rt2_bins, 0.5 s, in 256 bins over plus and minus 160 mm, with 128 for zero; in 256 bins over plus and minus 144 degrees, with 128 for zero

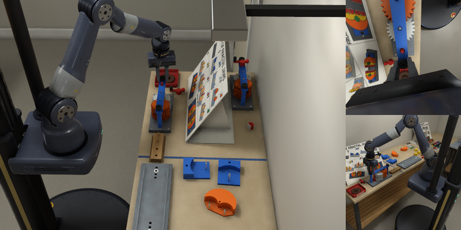R 404 347 924, 0 -1 -100, -98 -18 0, 23. Base. Camera 528 -1120 2022, -4 75 -67, 100 4 -2

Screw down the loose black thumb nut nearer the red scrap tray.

0 128 128 128 128 128 72 213 128 128 128
